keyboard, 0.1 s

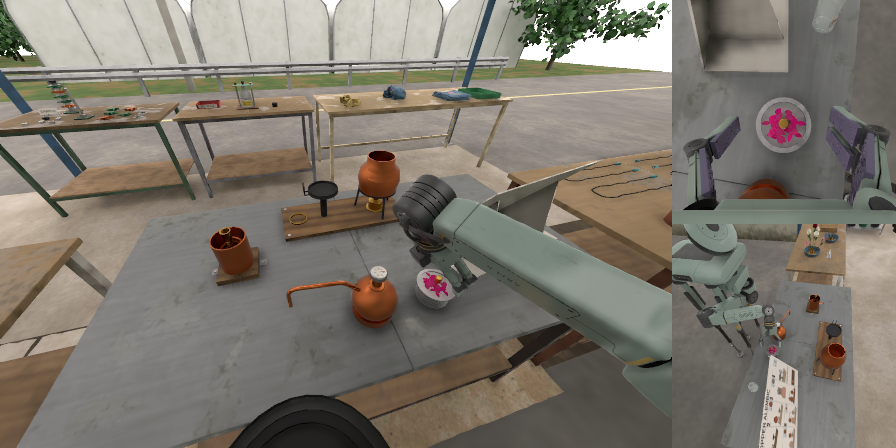R 245 407 328, 46 86 21, 42 0 -91, 104. Base. Head -15 40. Camera 1325, 0 64 77, 100 0 0

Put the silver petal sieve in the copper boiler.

> f10 x36
